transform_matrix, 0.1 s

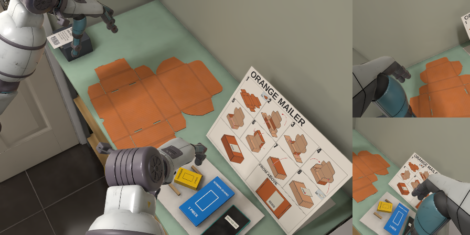R 569 -398 1090, 2 0 -100, 100 0 2, 119, tips 21 -14 152, 30 130 154, 6 130 155. L 721 73 1127, 2 0 -100, -100 0 -2, 119, tips 21 14 152, 30 -130 154, 6 -130 154. Base. Camera 259 -704 1932, 42 40 -81, 69 -73 0
right matrix: -0.001 1.000 0.020 0.569 1.000 0.001 0.002 -0.398 0.002 0.020 -1.000 1.090; gripper: 0.119; thumb: 0.021 -0.014 0.152; index: 0.030 0.130 0.154; middle: 0.006 0.130 0.155
left matrix: -0.001 -1.000 0.017 0.721 -1.000 0.001 0.001 0.073 -0.001 -0.017 -1.000 1.127; gripper: 0.119; thumb: 0.021 0.014 0.152; index: 0.030 -0.130 0.154; middle: 0.006 -0.130 0.154
base: 0.000 0.000 0.000

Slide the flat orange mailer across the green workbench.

right matrix: -0.002 1.000 0.008 0.568 1.000 0.002 0.001 -0.398 0.001 0.008 -1.000 1.087
left matrix: -0.001 -1.000 0.002 0.720 -1.000 0.001 -0.003 0.074 0.003 -0.002 -1.000 1.121
